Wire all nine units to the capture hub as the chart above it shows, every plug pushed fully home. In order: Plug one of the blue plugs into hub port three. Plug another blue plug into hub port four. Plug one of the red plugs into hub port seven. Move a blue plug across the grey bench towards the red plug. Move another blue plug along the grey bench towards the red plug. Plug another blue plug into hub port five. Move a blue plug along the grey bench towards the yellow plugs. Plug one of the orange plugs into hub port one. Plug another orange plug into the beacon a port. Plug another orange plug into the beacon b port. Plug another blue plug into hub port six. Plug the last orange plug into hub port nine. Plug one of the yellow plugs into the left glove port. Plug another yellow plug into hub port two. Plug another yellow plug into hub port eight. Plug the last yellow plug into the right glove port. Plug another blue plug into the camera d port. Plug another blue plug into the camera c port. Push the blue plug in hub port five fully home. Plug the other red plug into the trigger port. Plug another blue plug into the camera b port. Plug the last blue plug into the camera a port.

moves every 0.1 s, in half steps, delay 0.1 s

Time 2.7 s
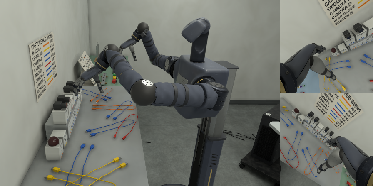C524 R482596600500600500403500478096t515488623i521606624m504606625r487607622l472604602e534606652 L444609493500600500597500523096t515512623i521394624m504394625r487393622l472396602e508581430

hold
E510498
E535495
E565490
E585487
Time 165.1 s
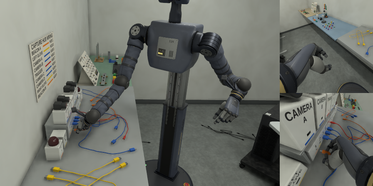C524 R415689527450587494490501599000t517535606i519556608m505540564r491538559l479538554e477626571 L600636487449585510519500598017t515476624i515431625m506457574r490460566l478461559e643614582

R490502499501504497500
R489502498501504497500
R489502498
R490502499
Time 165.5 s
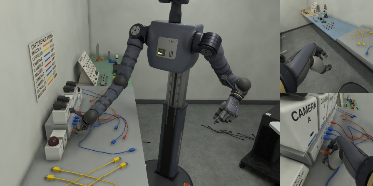C524 R414690527451587496492500600000t517535606i519556608m505540564r491538559l479538554e475624569 L600636487449585510519500598017t515476624i515431625m506457574r490460566l478461559e643614582

R491500501
R493498500
R492498498
R490500499499502498500
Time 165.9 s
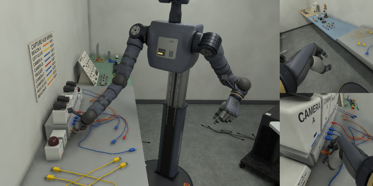C524 R412690527451587496492500600000t517535606i519556608m505540564r491538559l479538554e474623568 L600636487449585510519500598017t515476624i515431625m506457574r490460566l478461559e643614582

R490500499
R492500498
hold
R494498499
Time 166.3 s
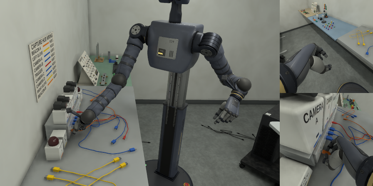C524 R411690526452588496493500600000t517535606i518556608m505540564r491538559l479538554e473622567 L600636487449585510519500598017t515476624i515431625m506457574r490460566l478461559e643614582

hold
hold
R494496499
R492494498
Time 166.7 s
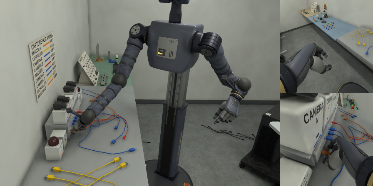C524 R411690526452588496493500600000t516535606i518556608m505540564r491538559l479538554e473622567 L600636487449585510519500598017t515476624i515431625m506457574r490460566l478461559e643614582

R489496498501502502500
R488496496501504502500
R487496494
R484496494498502501500
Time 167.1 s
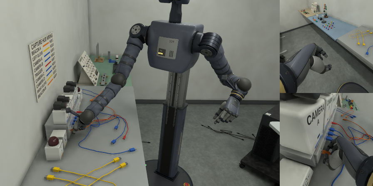C524 R410690526452588498495500600000t515535606i518557608m505540564r491538559l479538554e472621565 L600636487449585510519500598017t515476624i515431625m506457574r490460566l478461559e643614582

R481496493498502501500
R480496494
R483498496500500500500
hold
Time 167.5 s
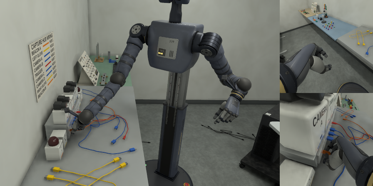C524 R409690526452588498496500600000t515536606i518557608m505540564r491538559l479538554e471619564 L600636487449585510519500598017t515476624i515431625m506457574r490460566l478461559e643614582

hold
hold
R493498500498496501500t503512494i503487493
R498498501498494501500t501500500i500499500
R500500500t500499500i500501500
